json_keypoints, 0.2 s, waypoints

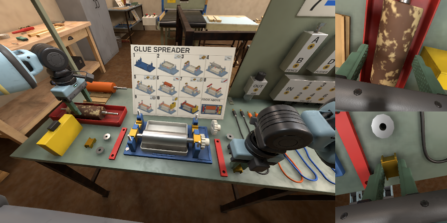R 378 -207 22, 1 -1 -100, 0 -100 1, 22. L 553 412 69, 1 1 -100, -100 1 -1, 71. Base. Head 6 46. Camera 206 8 428, 69 7 -72, 10 -100 0
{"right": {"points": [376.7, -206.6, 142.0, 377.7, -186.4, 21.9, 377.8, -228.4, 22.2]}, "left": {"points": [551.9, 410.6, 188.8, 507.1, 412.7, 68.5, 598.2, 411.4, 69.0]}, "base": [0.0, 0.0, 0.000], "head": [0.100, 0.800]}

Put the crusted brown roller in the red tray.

{"right": {"points": [376.0, -206.5, 141.7, 377.4, -197.4, 21.6, 377.5, -217.4, 21.8]}, "left": {"points": [557.4, 411.6, 229.7, 507.7, 412.6, 110.0, 605.8, 412.5, 109.5]}, "base": [-0.2, -0.3, 0.000], "head": [0.094, 0.799]}
